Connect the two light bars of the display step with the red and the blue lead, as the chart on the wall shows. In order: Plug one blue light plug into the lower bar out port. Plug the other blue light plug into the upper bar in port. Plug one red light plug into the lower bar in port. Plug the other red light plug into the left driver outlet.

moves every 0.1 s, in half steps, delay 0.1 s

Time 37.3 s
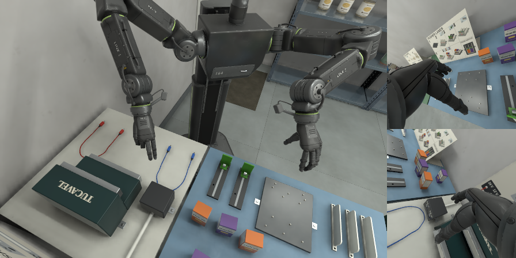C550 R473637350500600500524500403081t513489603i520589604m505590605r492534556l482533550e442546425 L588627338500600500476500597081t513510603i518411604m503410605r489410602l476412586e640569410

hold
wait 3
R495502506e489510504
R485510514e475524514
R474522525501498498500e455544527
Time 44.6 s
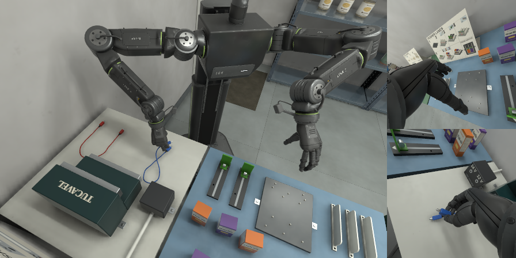C550 R478679384512593535508534406007t513531604i520550605m506551606r491536547l482535543e421592431 L588627338500600500476500597081t513510603i518411604m503410605r489410602l476412586e640569410

R390498521529598494500t500509497
R391500519529598491500t500508497i499497499m499495498
R391502519527598487500
R391506519523598485500
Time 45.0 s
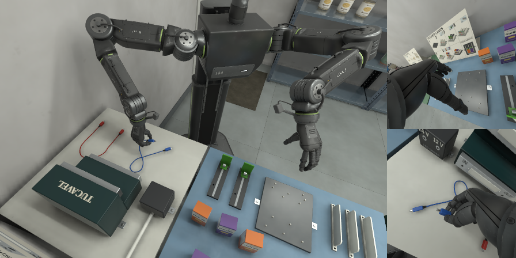C550 R459679387538585536457551425008t513531604i520550605m505551606r491536547l482535543e421586441 L588627338500600500476500597081t513510603i518411604m503410605r489410602l476412586e640569410

R393508518520596483500t500507498i500497499m500496498l500500501e501488538
R395508517517594480500t501508497m500495498
R402510515511590478500t501511496i499495498m500494497
R408512514508588479500t501512495m500493497
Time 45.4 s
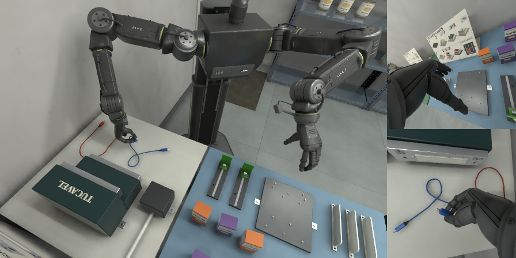C550 R441680390564575515431565467008t513531604i520550605m505551606r491536547l481535543e421583448 L588627338500600500476500597081t513510603i518411604m503410605r489410602l476412586e640569410

R416514510505584479500t501514495i498494498m500492497l500500499
R421514506503578480500t501516494i499493498m500491496
R432516502498572479500t501518492i499491497m500490495
R440518498496566482500t501517493
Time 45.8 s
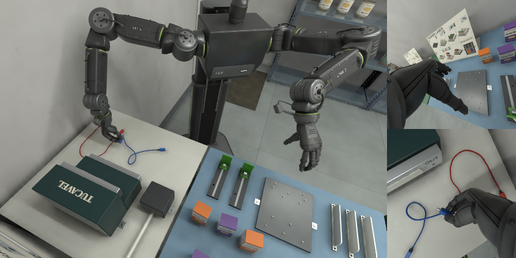C550 R428683390573567486433574501007t514532604i520551605m505551605r491536547l481535543e421584451 L588627338500600500476500597081t513510603i518411604m503410605r489410602l476412586e640569410

R453518490496556485500t501516494m500491496
R465516487497542490500t501515494i498492497
R481510489498524496500t501514495i498493498
Rt500508497i498496499m499495498
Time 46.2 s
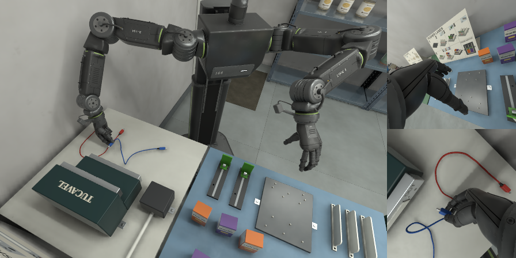C550 R418686387569558457446581523007t514531604i521550605m506551605r491536547l481535542e421588451 L588627338500600500476500597081t513510603i518411604m503410605r489410602l476412586e640569410

hold
Rt500508497i499496499
R502498501500500500500
Rt500509497
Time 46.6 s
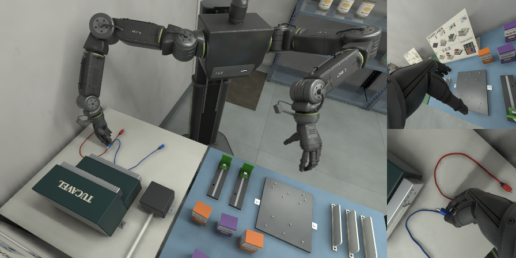C550 R417686387568558455446581524007t514531604i520551606m505551605r491536547l481535542e421589451 L588627338500600500476500597081t513510603i518411604m503410605r489410602l476412586e640569410

R501500498
R495500484504500498500
R487500468507498498500
R482500457510498497500t499509497
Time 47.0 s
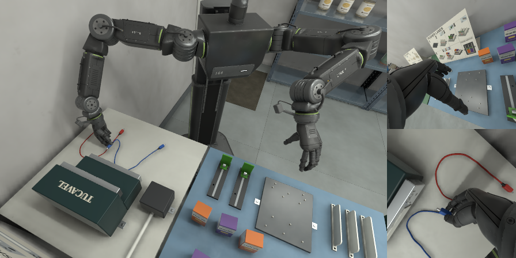C550 R417687386568558456447581524007t514531604i520551606m505551605r491536547l481535542e421589450 L588627338500600500476500597081t513510603i518411604m503410605r489410602l476412586e640569410

R482500454511498496500
R484500461t499511496i499494498
R488498469t500512496m500494498
R491498478t500513495i499493498m500493497
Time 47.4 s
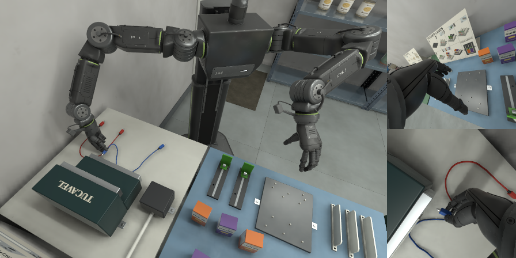C550 R413687377571559460449581529007t513531604i520550605m505551605r491536547l481535542e420593441 L588627338500600500476500597081t513510603i518411604m503410605r489410602l476412586e640569410

R493498485t500511496i499495498m500494497
R494498488t500508497i499496498m500495498
R497498490
R498498493t500509497
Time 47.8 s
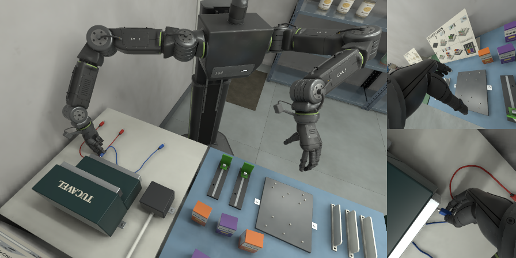C550 R412687374571559460449581529007t513531604i520550605m505551605r491536547l481535542e420594438 L588627338500600500476500597081t513510603i518411604m503410605r489410602l476412586e640569410

Rt500512496i499494499m500494498
R500498500t500513495i499494498m500493497
Ri499493498
Rt501512496i499494498
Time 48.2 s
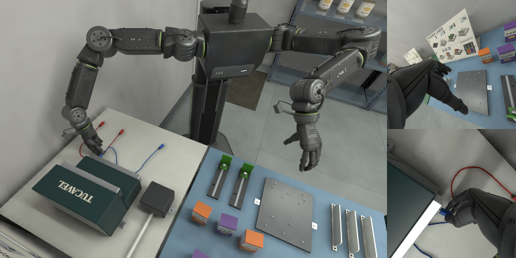C550 R411687373570559460449581529007t513531604i520550605m505551605r491536547l481535542e421595437 L588627338500600500476500597081t513510603i518411604m503410605r489410602l476412586e640569410

Rt501511496
hold
Rt501513495m500492497l501500501
R503496500497498500500t502522490i498489496m500488494
R502496497493496502500t503526487i497487495m500486493
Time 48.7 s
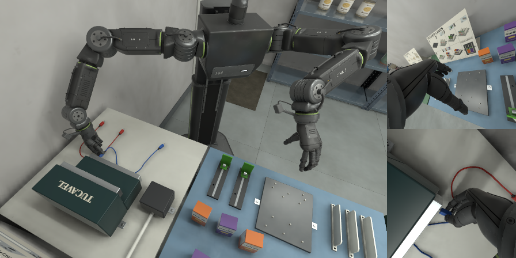C550 R411687373570559460449581529007t513531604i520550605m505551605r491536547l481535543e421595437 L588627338500600500476500597081t513510603i518411604m503410605r489410602l476412586e640569410

R502494497492494504500
R504494495t504528485i497484494m499484492
R503494492496496502500t504531482i497482492m499482491
R502496491497498500500t505533479i497479490m501481489
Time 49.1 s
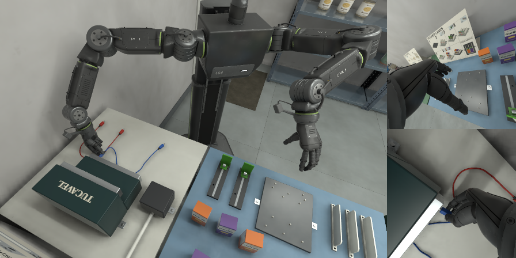C550 R412686373571559460447581524005t513533603i519551606m501550605r491536547l482535543e420594438 L588627338500600500476500597081t513510603i518411604m503410605r489410602l476412586e640569410

R499498492
R498498489t505533479
R497498490
hold
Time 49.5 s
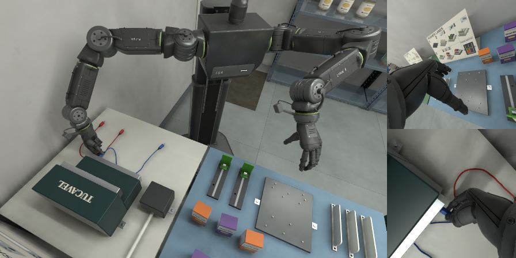C550 R412686372571558460447581524005t513534603i518551606m503550605r491536547l482535543e421595437 L588627339500600500476500597081t513510603i518411604m503410605r489410602l476412586e640569410

hold
hold
R502494494
R503494492
R503494492
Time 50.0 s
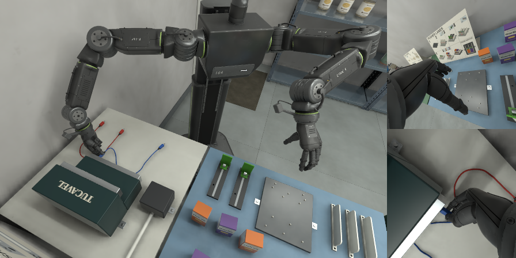C550 R412686372571558461447581524005t513534603i519551606m503550605r491536547l482535543e421595437 L588627339500600500476500597081t513510603i518411604m503410605r489410602l476412586e640569410

R501494488
R500494487
R498496486
R497496483
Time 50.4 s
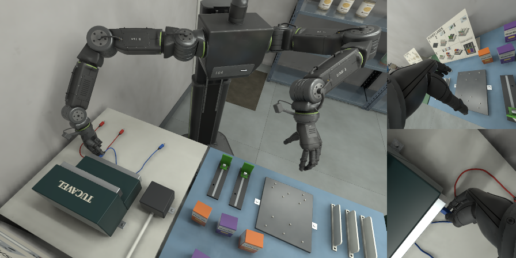C550 R412686371571558460447581524004t514534603i518552606m502550605r491536547l482535543e421595437 L588627339500600500476500597081t513510603i518411604m503410605r489410602l476412586e640569410

R498498486
R499496484
R499498484
hold
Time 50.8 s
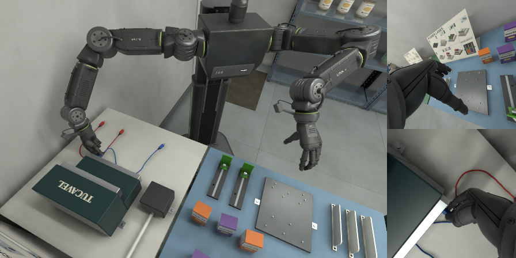C550 R411686371571558461447581524004t513534603i518552606m502550605r491536547l482535543e421595436 L588627339500600500476500597081t513510603i518411604m503410605r489410602l476412586e640569410

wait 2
R502500494
R502500501
R504502505
hold
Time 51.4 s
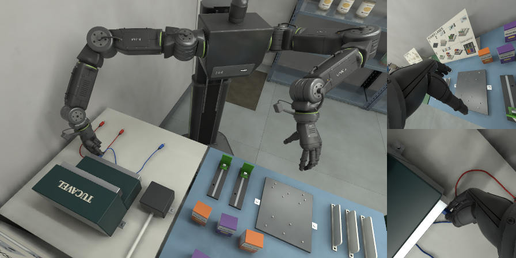C550 R411686371571558460447581524004t514534603i518552606m502550605r491536547l482535543e421595436 L588627339500600500476500597081t513510603i518411604m503410605r489410602l476412586e640569410

R503500502
R503500502
hold
hold
Rt501518492i499488496m501490496
